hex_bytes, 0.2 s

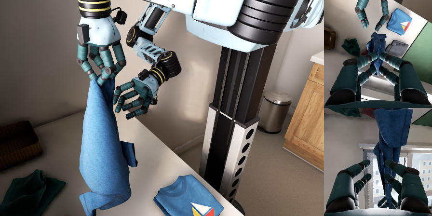R -104 399 584, -62 31 -72, 76 0 -65, 30, tips 19 -23 131, 19 22 131, -19 22 131, -19 -23 131. L -125 253 497, 0 100 0, 87 0 -49, 0, tips 18 9 128, 19 -7 128, -19 -9 129, -19 7 128. Base. Camera 759, 1 56 83, 100 -3 0

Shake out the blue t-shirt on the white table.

7FF802856800800800CA680082E7F58007C27F28007C27F280083D7F1800800800800800800FFF800800800800800800800800800800800800800800800
